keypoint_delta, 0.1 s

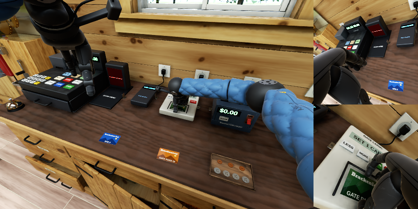R 120 486 622, 1 100 1, 49 -1 87, 29, tips 17 15 108, 27 78 109, 6 45 65, -13 42 58. L -174 168 332, 0 100 0, 41 0 -91, 96, tips 17 13 122, 29 -106 123, 6 -107 125, -18 -107 121. Camera 527, 0 60 80, 100 0 0

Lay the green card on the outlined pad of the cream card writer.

R500500500508499513493500486t501503499i500497500m500499501r500500500 L500500500500500501500500501
